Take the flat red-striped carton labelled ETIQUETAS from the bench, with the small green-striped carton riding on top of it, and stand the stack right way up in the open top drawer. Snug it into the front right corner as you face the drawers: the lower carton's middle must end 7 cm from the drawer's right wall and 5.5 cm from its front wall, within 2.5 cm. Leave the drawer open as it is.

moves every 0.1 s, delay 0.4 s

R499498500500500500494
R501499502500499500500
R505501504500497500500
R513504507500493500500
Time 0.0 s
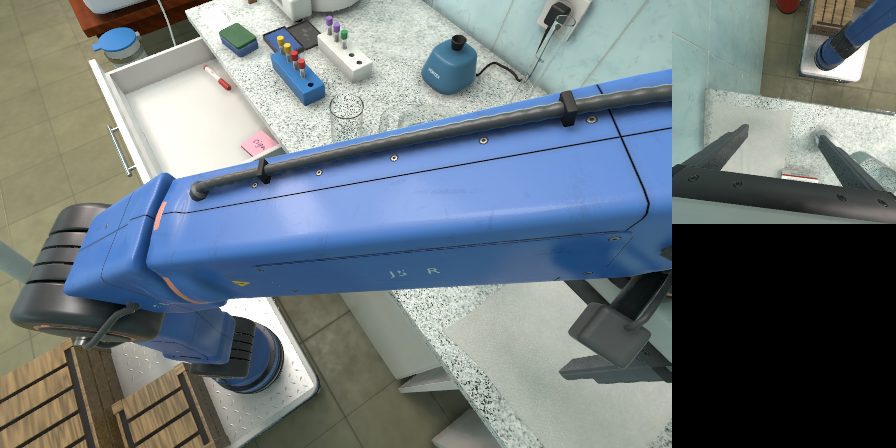C562 R550596270501600500446500584128

R521507509500488500500
R524509512500484500500
R523508514500483499500
R521508515500482499500
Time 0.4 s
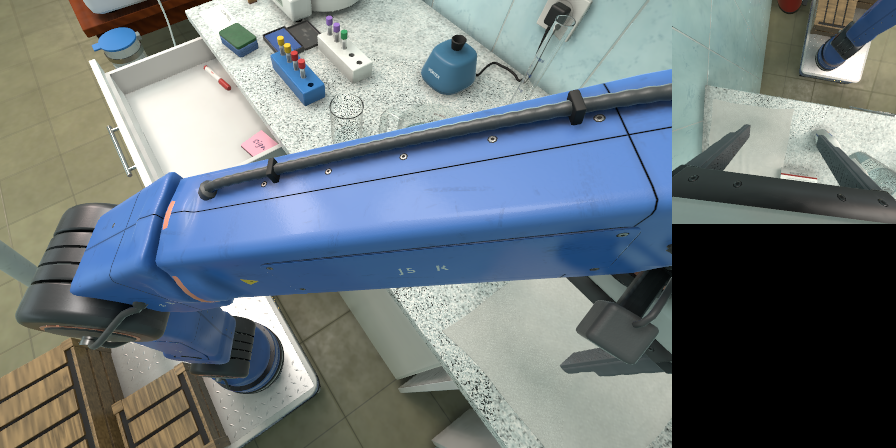C562 R553597272500600500442500581122

R518507515500482500500
R516507516500482500500
R514506517501482500500
R512506517501482500500
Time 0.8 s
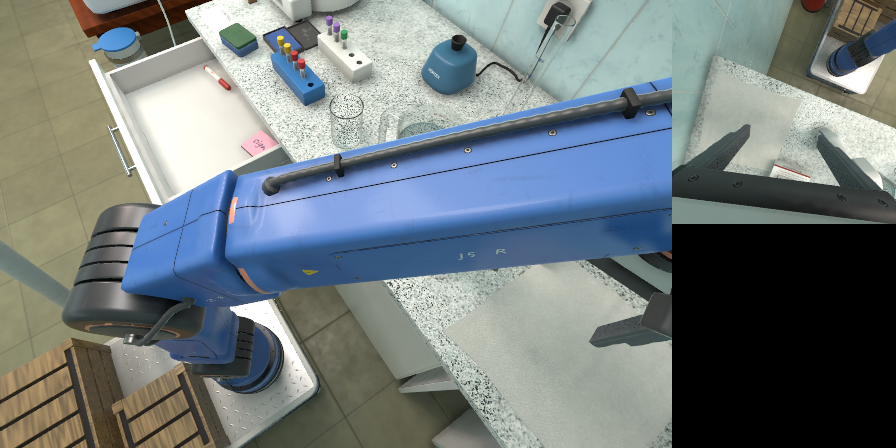C562 R564602278501600500423501564122

R512506517500482500500
R510505517500482499500
R510506518500482499500
R510506517500482500500
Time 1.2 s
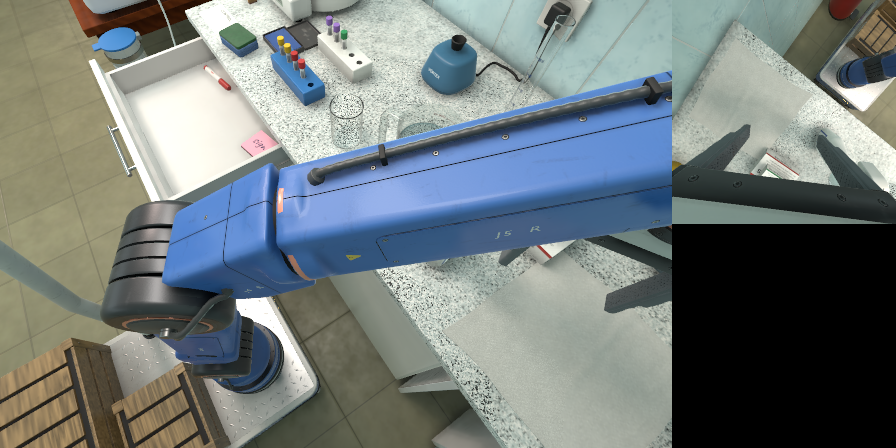C562 R570606285500600500409500541122

R510507517500482500500
R510507518501482500500
R509506518501482500500
R510507519500482500500
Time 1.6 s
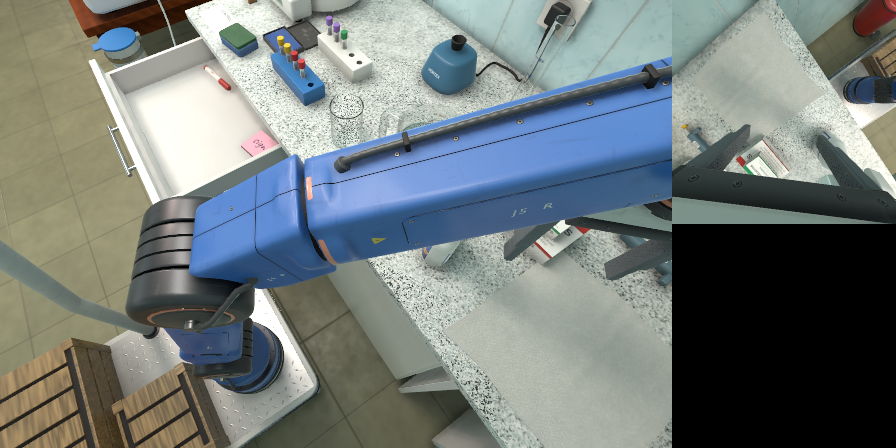C562 R575609292500600500401500515122

R510506520500482499500
R510507520500482499500
R511508521501482500500
R512509523501483500500
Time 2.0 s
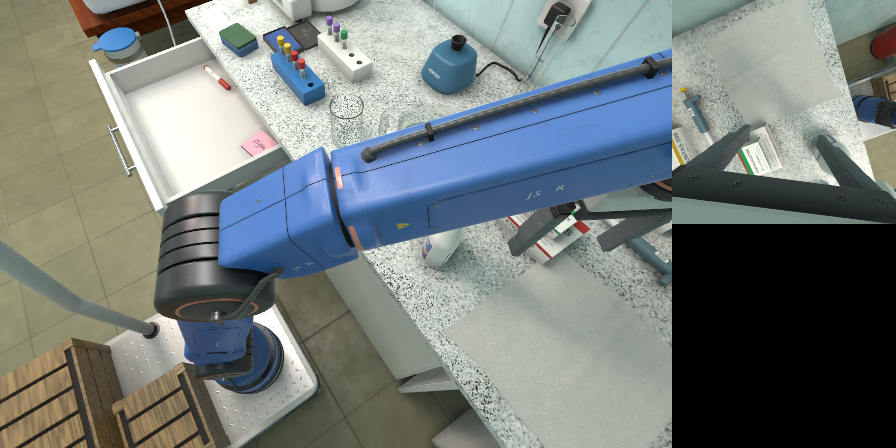C562 R579613300500600500401500488122

R513510525500483500500
R513510526500484500500
R514510525500488500500
R511507520500493499500
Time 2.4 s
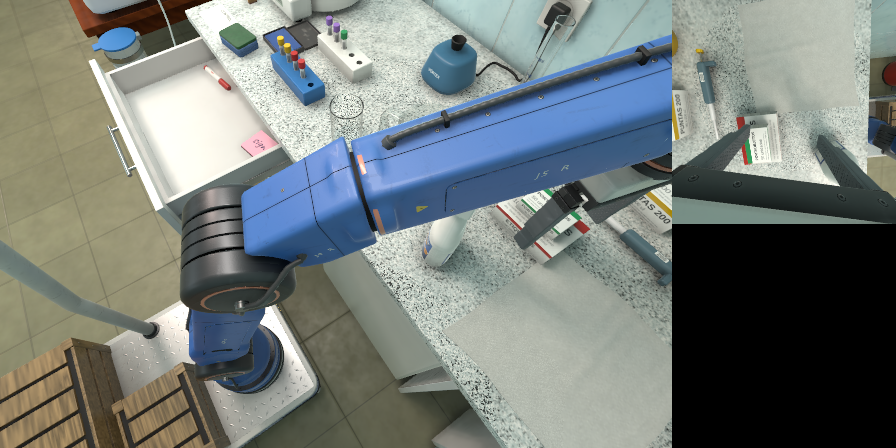C562 R584617309500600500407500462122

R507504514
R502500507501499500500
hold
hold
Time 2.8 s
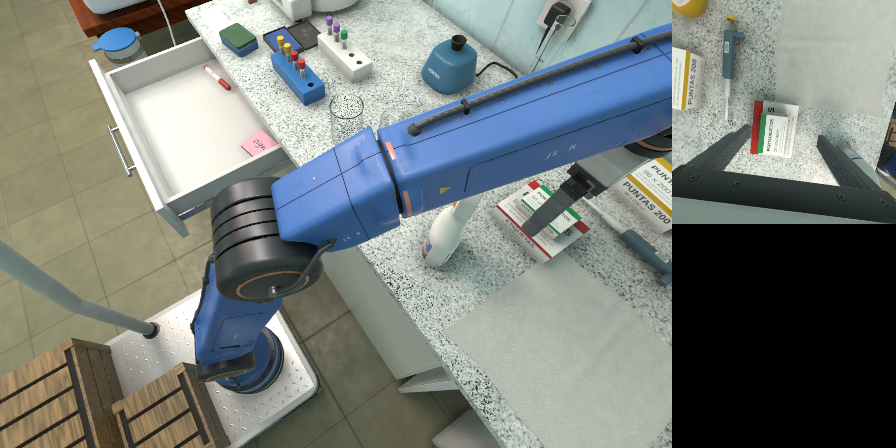C562 R590622320500600499416499446122

hold
R499498501
hold
hold
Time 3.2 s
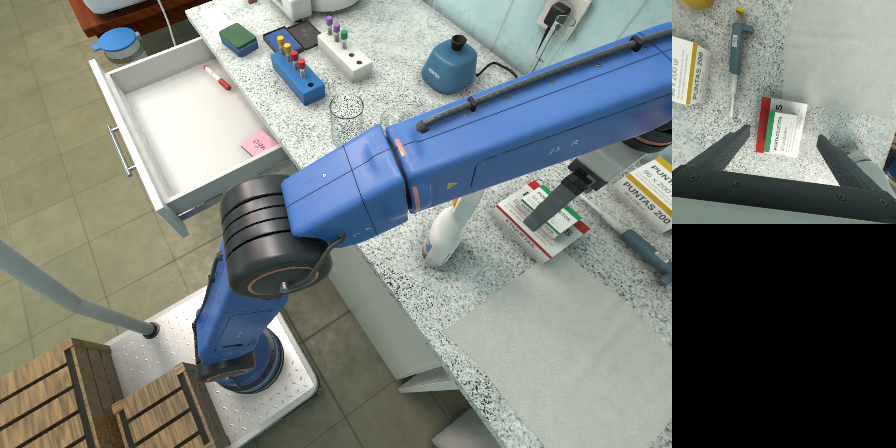C562 R591623322500600500416500445122

R498496501
hold
hold
R498498500
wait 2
R499501501
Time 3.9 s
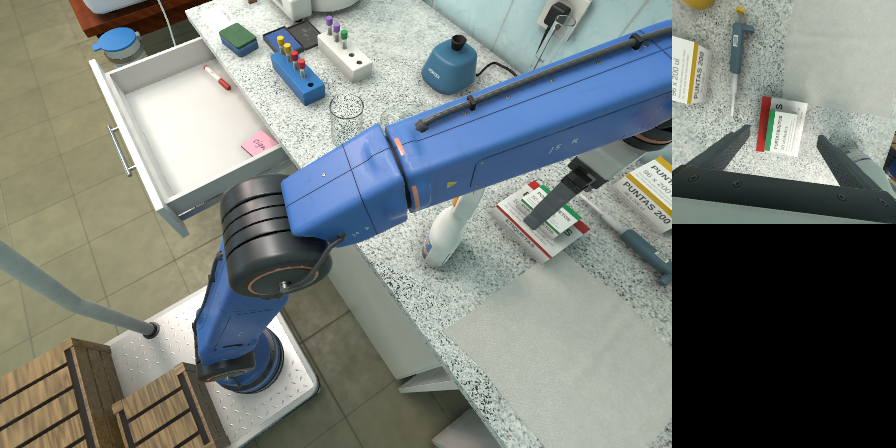C562 R591622322500600500416500445122

R500506502
R500514504500501499500
R500522505
R500527504500501500500
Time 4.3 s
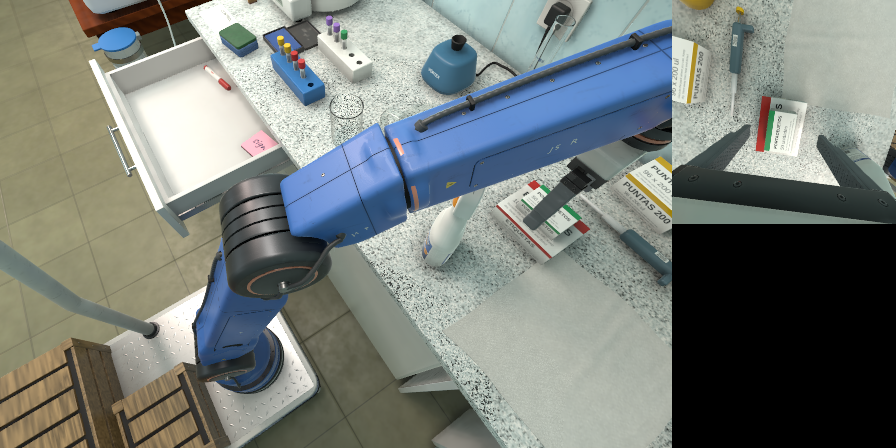C562 R591623322500600500416500445122

R500529502500501500497
R499525501
R499519501
R499512500
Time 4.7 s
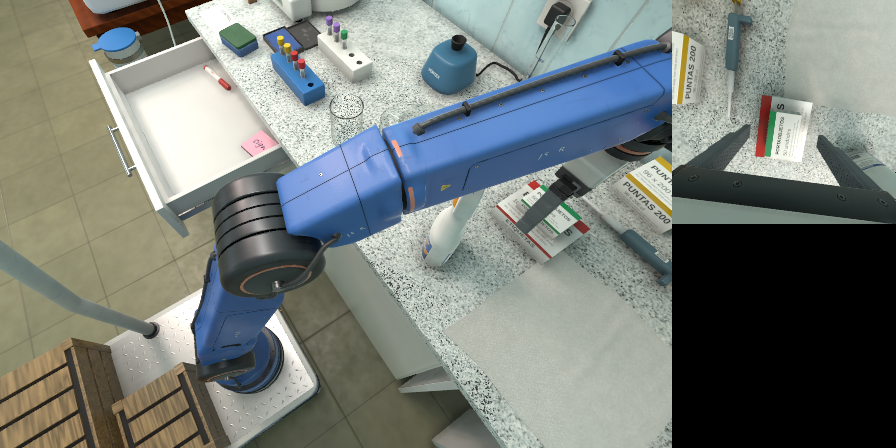C562 R591632323500600500416500446122

R499507500
R499501500500500500497
hold
R499498500500500500497
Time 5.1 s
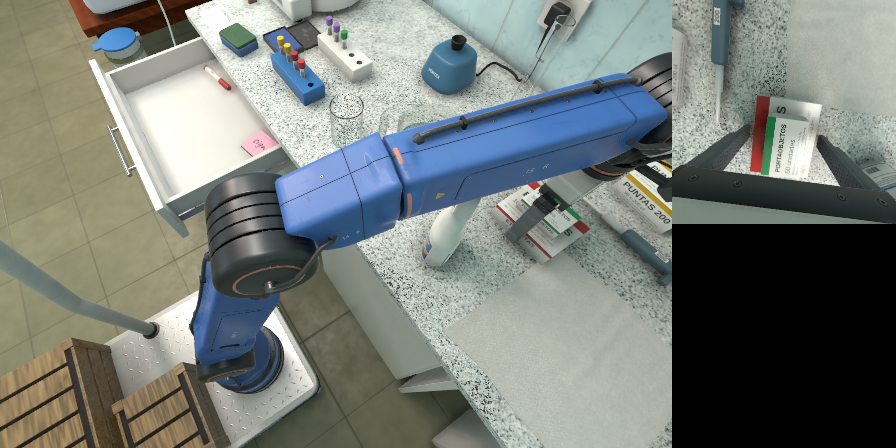C562 R591642324500600500415500447119

hold
R499498501499500499497
hold
R498498500500500500497
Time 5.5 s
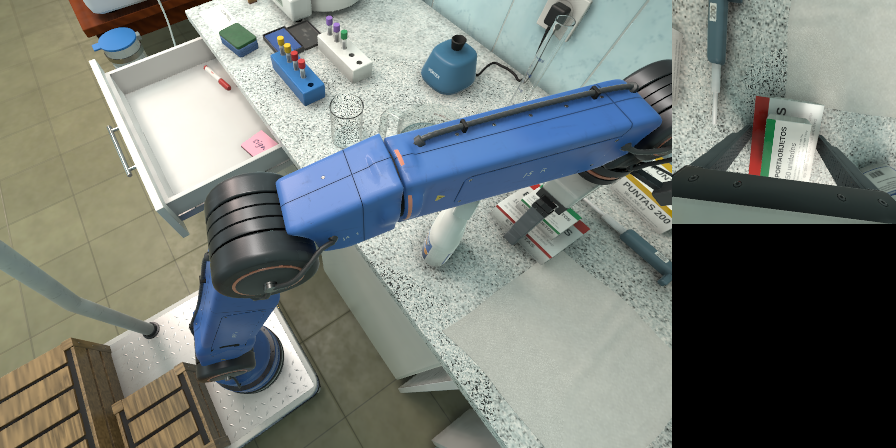C562 R591643324500600500415500447113

hold
R499498500500500500497
hold
R499497501500500500497
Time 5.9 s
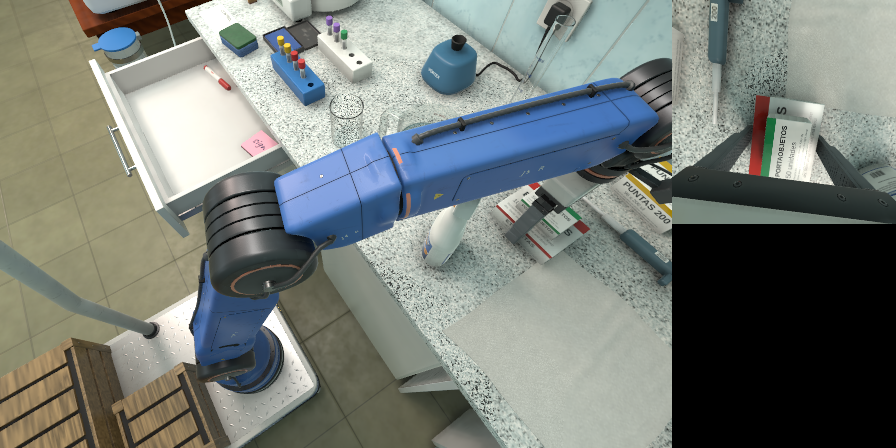C562 R591643324500600500415500447107

hold
R499498500500500500497
hold
R498498500500500500497
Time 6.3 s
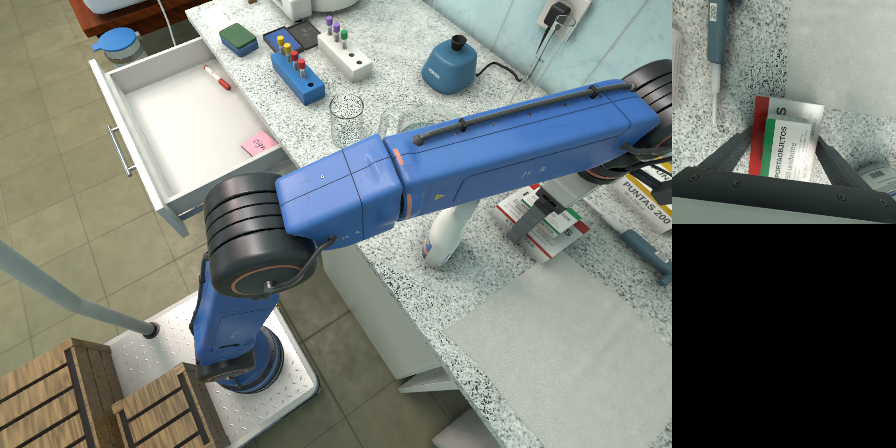C562 R591643324500600500415500447101

hold
hold
R499498500500500500497
hold
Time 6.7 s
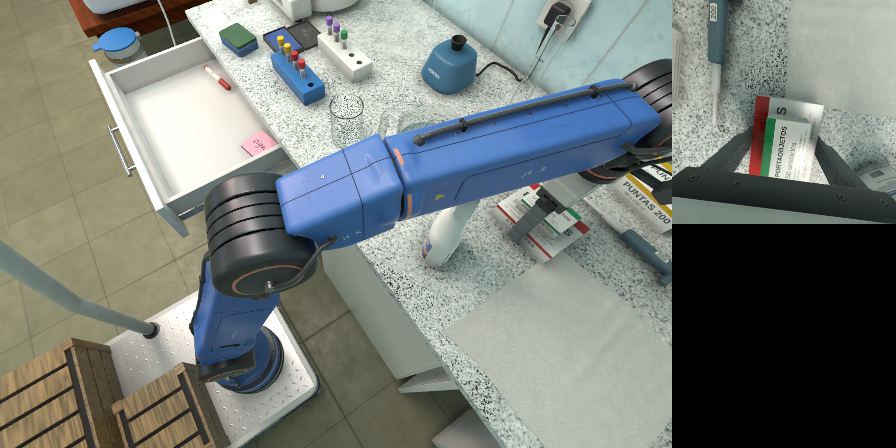C562 R591643324500600500415500447099

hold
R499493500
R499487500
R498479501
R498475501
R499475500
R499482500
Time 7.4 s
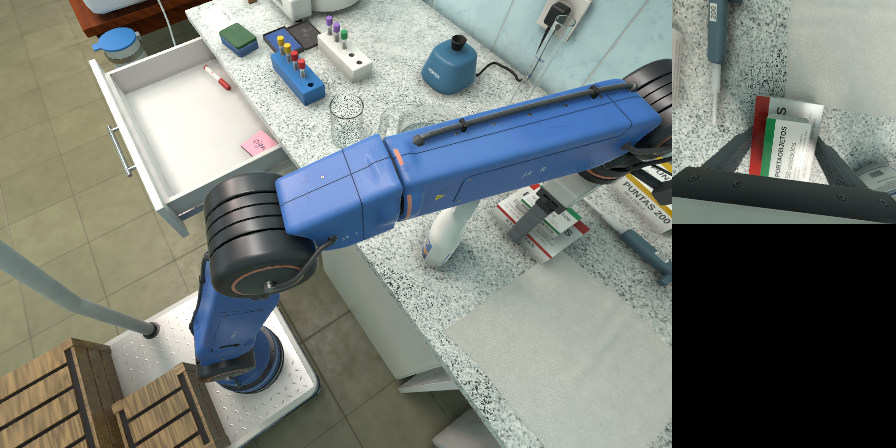C562 R592642324500600500415500447099

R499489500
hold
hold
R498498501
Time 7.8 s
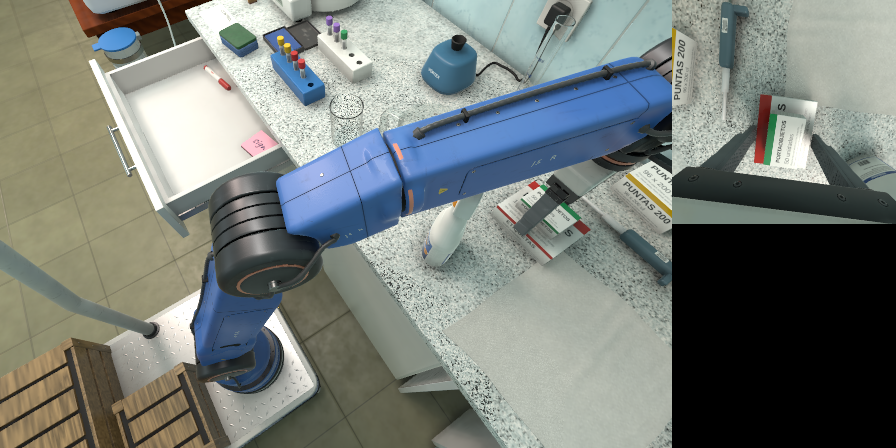C562 R592633324500600500415500447100

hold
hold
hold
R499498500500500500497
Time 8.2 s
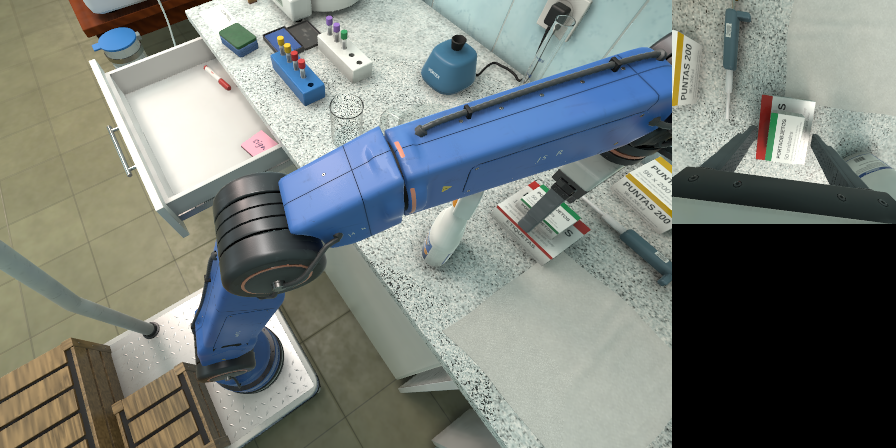C562 R591632324500600500415500447100

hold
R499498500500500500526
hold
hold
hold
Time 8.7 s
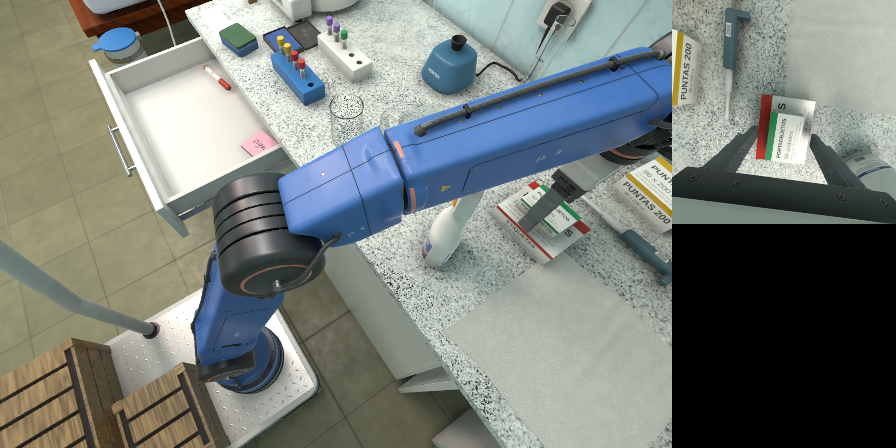C562 R591632324500600500415500447096

hold
hold
hold
hold
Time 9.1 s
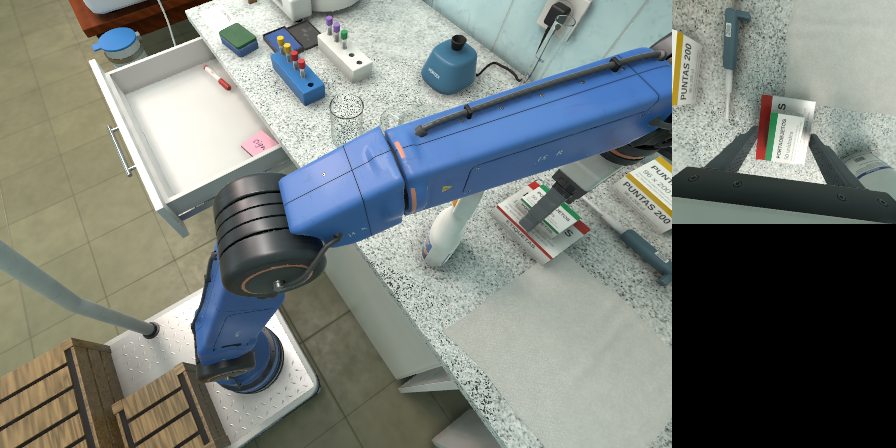C562 R591632324500600500415500447117

R499501500
R499505500
R499512499500499499500
R499517499500499499497
R499518499
R499516500
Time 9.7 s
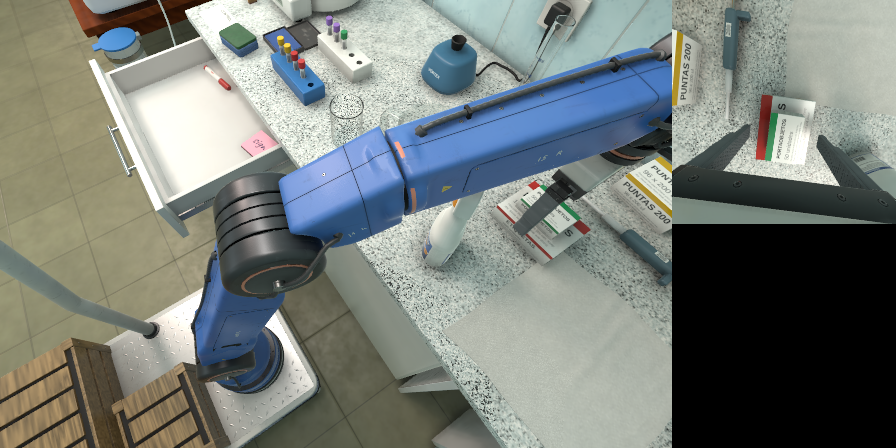C562 R592633323500600500415500447122

R499510500
R498505501500500500497
hold
R499499500500500500497
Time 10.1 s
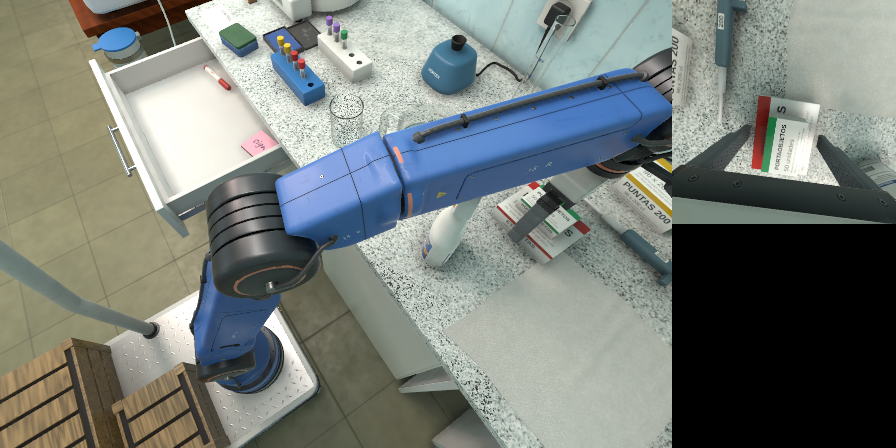C562 R592640323500600500416500446122

hold
R499498500500500500497
hold
R499498501500500500497
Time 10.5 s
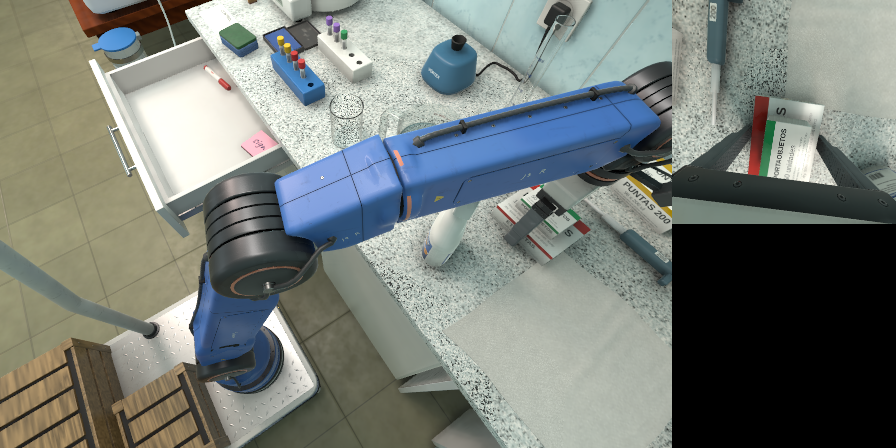C562 R592643323500600500416500446113

hold
R499498500500500500497
hold
R499497500500500499497
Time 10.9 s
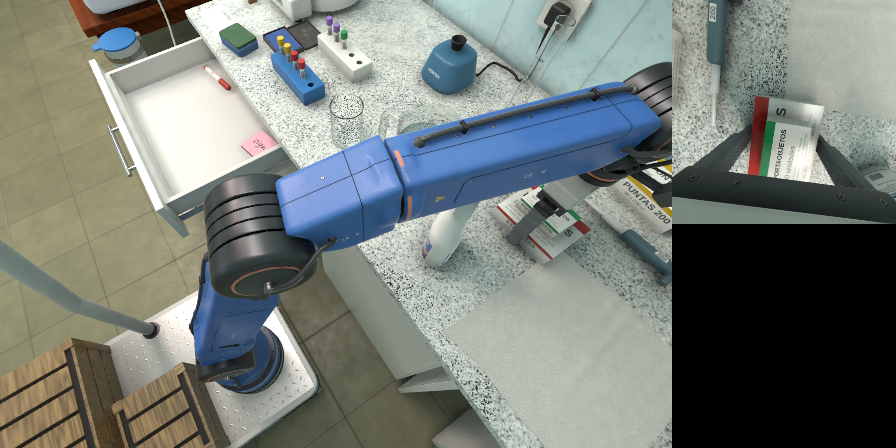C562 R592643323500600500416500446107

hold
R498498501499500500497
hold
R499498501500500500497
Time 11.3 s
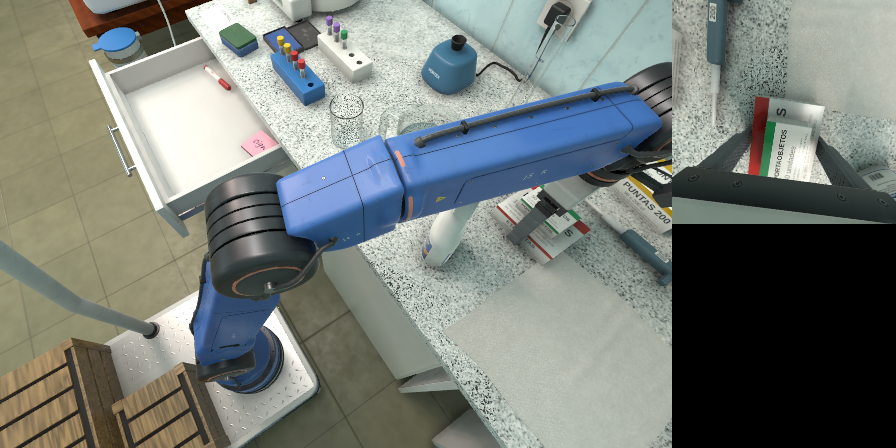C562 R592643323500600500416500446101

R499498500
hold
R499498500500500500497
hold
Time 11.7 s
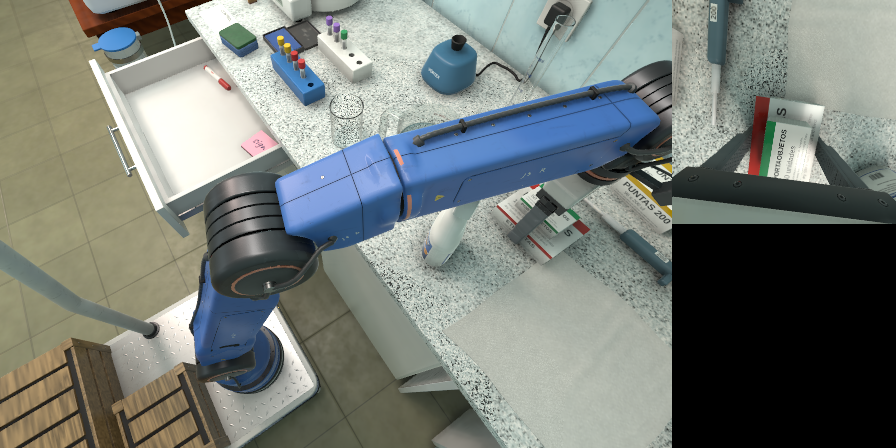C562 R592643323500600499416500446099

hold
R499492500
R499486500
R498479500
R498474501
R498475501
R499480501
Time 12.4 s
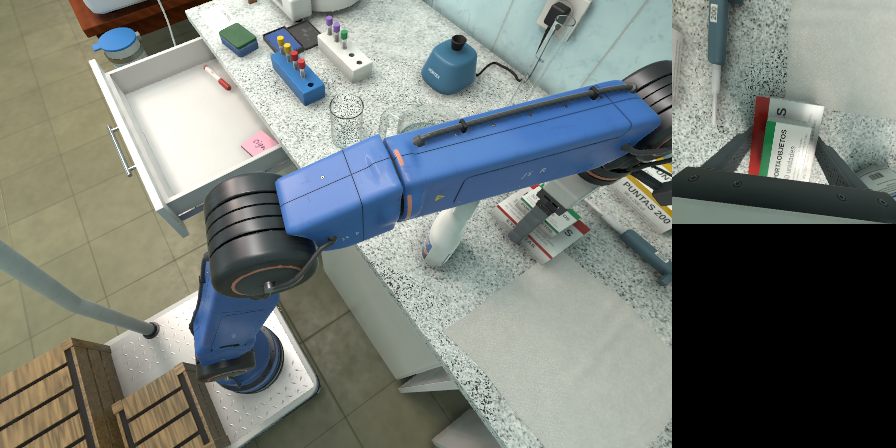C562 R592642323500600500416500446099

R499488500
R499494500
hold
hold
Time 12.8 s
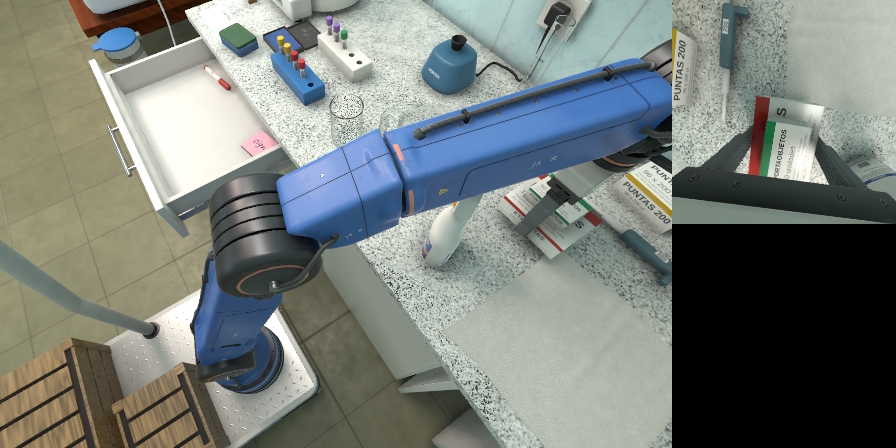C562 R592633323500600500416500446099

R496496496
R494497491
R490496483
R487497476
R482497466
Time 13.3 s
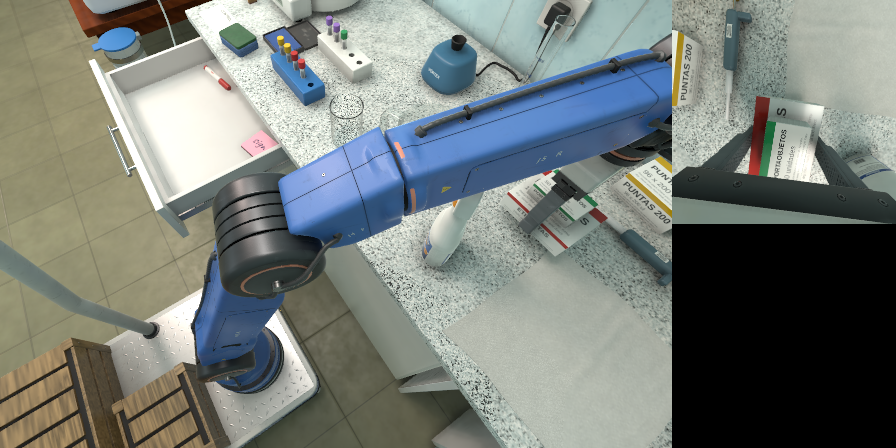C562 R592632323500600500416500446099

R477497458
R474497455
R472497454
R469497455
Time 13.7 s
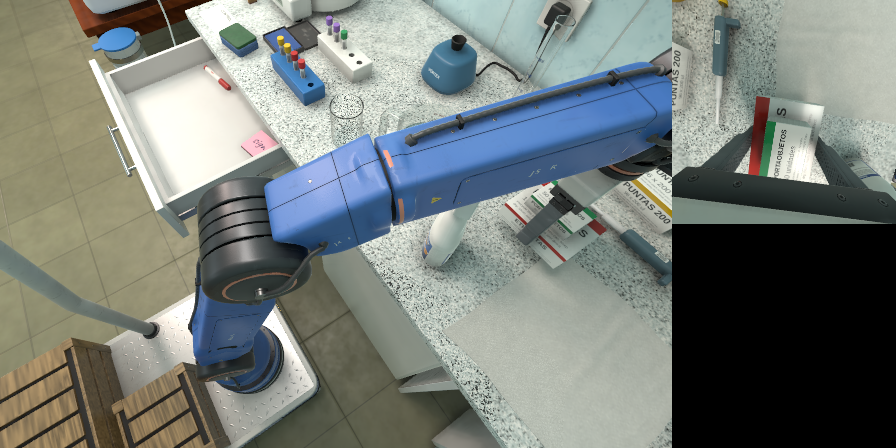C562 R588632314500600500416500446099

R465496456
R462497460
R459497463
R455497469
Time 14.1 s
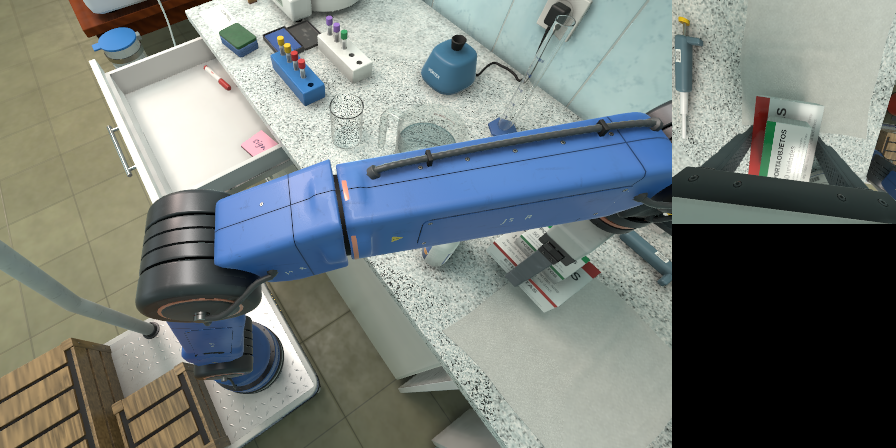C562 R578632294500600500416500446099

R451497474
R449497482
R448497491
R447497501
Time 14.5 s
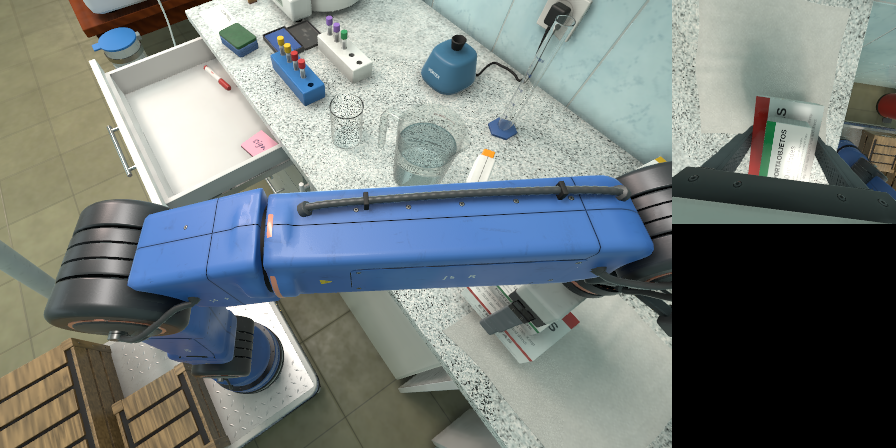C562 R562633277500600500416500446099

R448497510
R449498519
R451498525
R453498530
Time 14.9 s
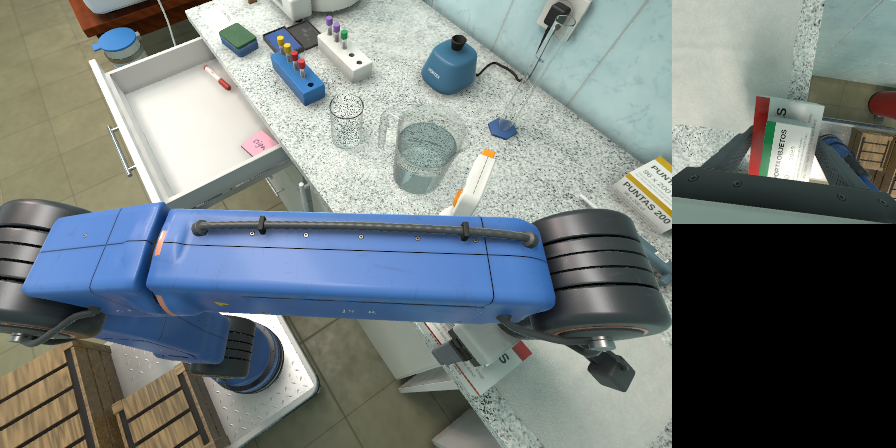C562 R538633270501600500416501446099

R455499533
R456499535
R457499537
R459500538
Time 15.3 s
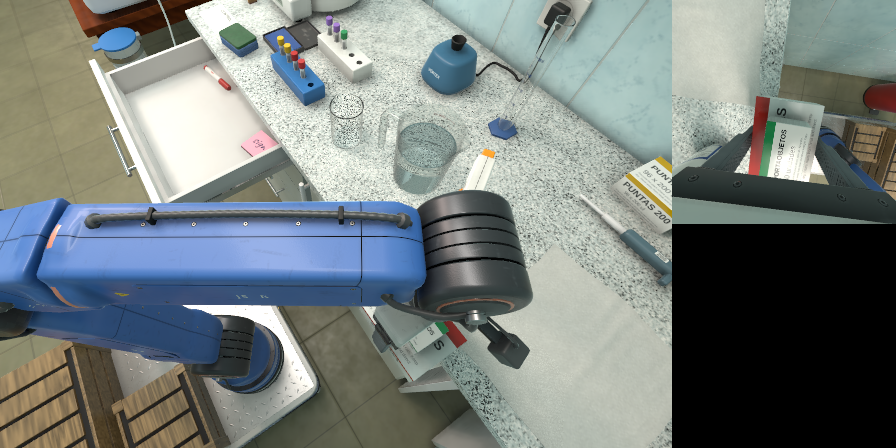C562 R520634277501600499416500446099

R460500539
R462500539
R463501538
R464501537
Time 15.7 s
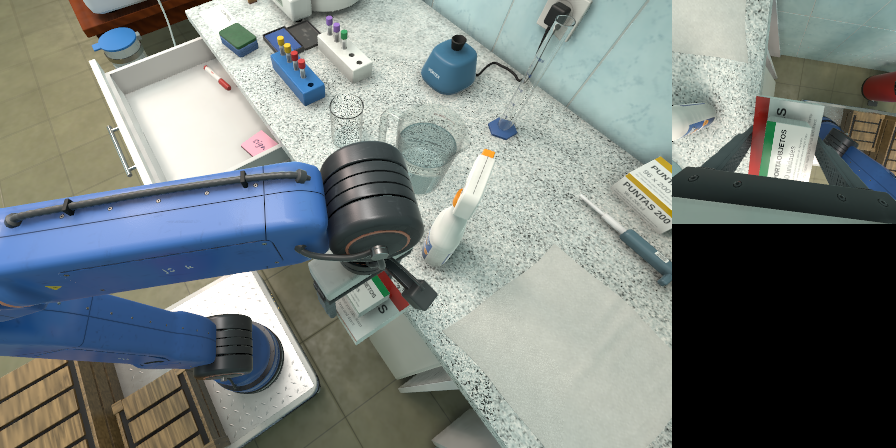C562 R501635291501600499416500446099

R466501536
R467501536
R467501535
R468501535
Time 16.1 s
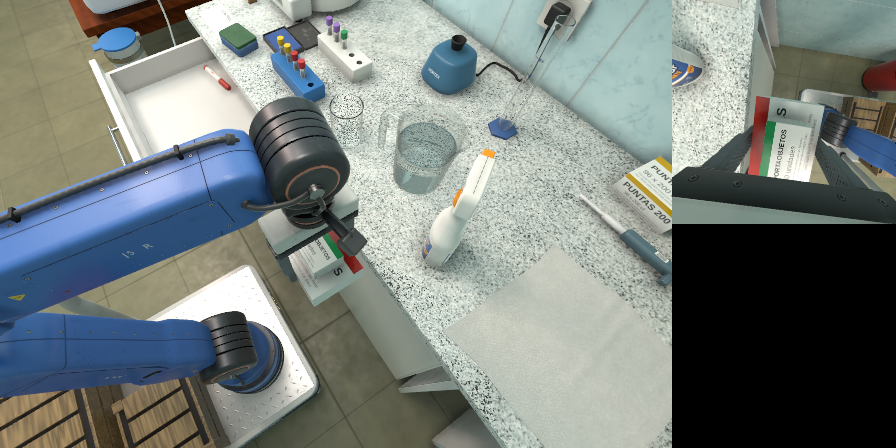C562 R483637309501600499416500446099

R468501535
R467501536
R466502537
R465502538
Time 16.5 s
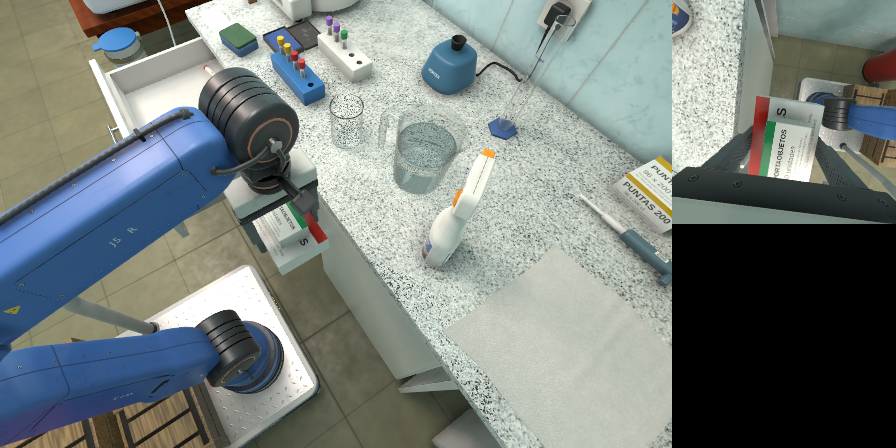C562 R470638321501600499416500446099

R464502540
R463501541
R462502542500499501500
R461502543
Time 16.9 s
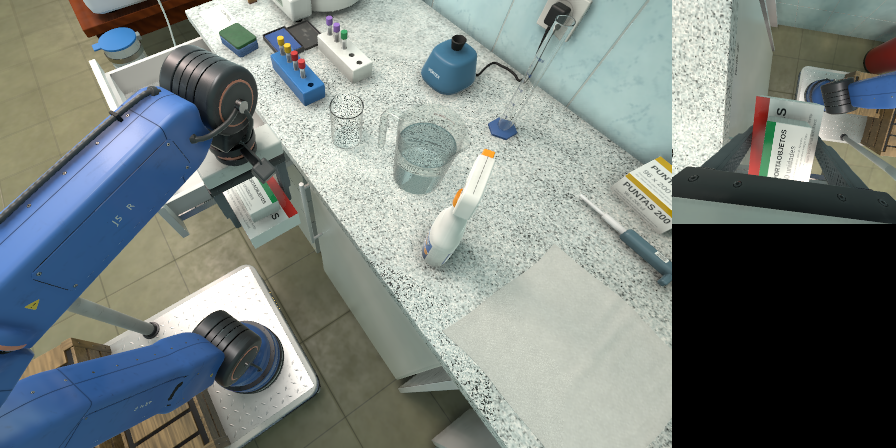C562 R456640335501600499416500446099

R461503543
R461504542501500501500
R461507542
R461511540
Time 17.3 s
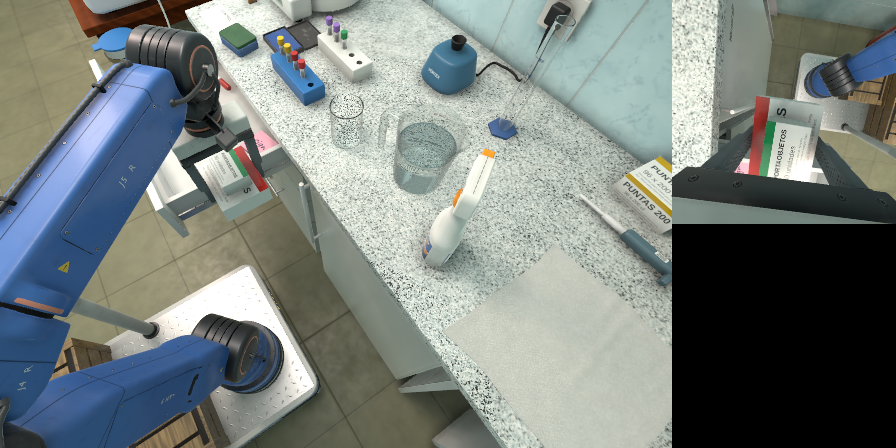C562 R438643353501600499416500445099

R463516536
R465521532
R470527525
R475532519501500500500
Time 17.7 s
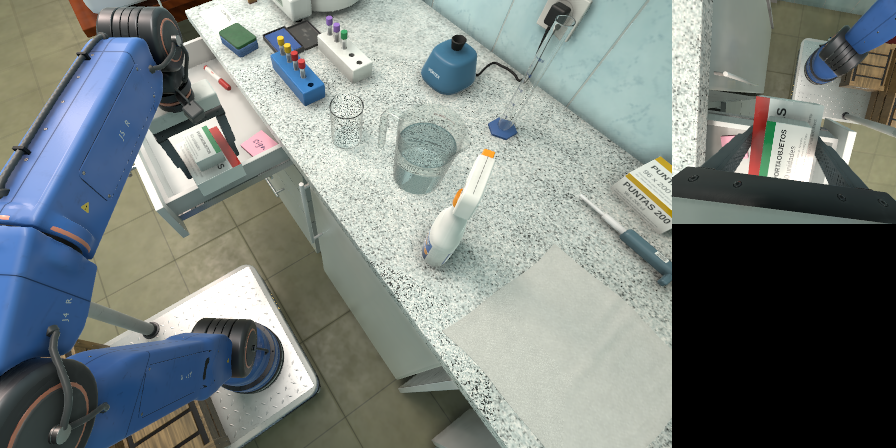C562 R423646368501600499416500445099

R481533512
R487533506
R492528502
R496522500
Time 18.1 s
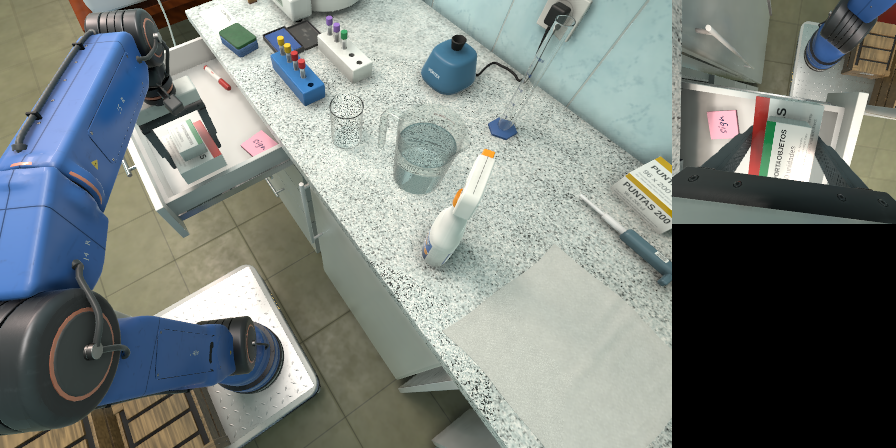C562 R409657379501600499416500445099

R498515499
R499509499
R499503499
hold
